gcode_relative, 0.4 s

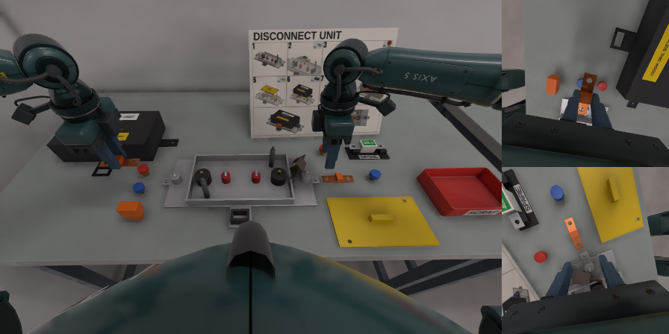R 449 -185 92, -13 -10 -99, -99 12 12, 50. L 419 296 114, 0 0 -100, 100 1 0, 21. Base. Head 0 50. Camera 106 0 458, 64 0 -77, 0 -100 0

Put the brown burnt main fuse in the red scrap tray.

T1 G91 G1 X38.5 Y57.5 Z-12.9 A-12.7 B7.4 C-11.4 S56.9
T2 G91 G1 X0.0 Y0.0 Z0.0 A0.0 B0.0 C0.0 S12.1
